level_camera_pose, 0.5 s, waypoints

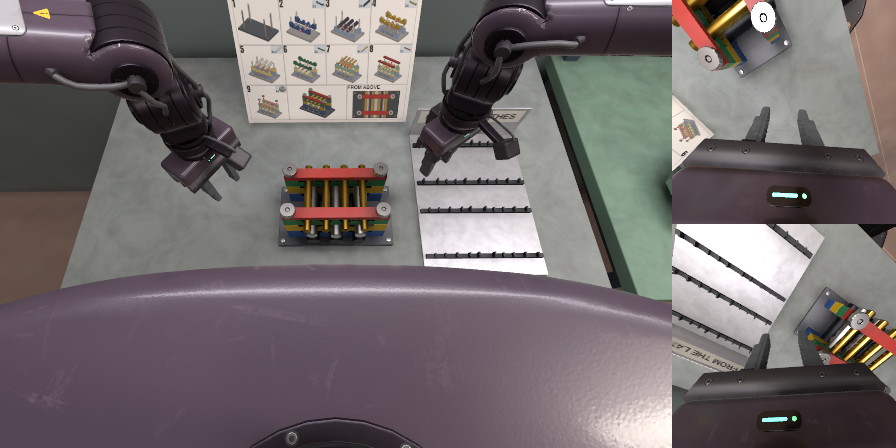R 188 502 327, 0 100 0, -80 0 -60, 40. L -206 506 282, 1 100 0, -56 0 -83, 40. Base. Head 0 68. Camera 674, 0 93 37, 100 0 0
R547626332500600500420500440040 L448627320501600500444500417040 B500500500 E500500

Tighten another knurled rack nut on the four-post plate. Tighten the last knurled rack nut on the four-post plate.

R564626330500600499445500416040 L430626326501600500479500402040
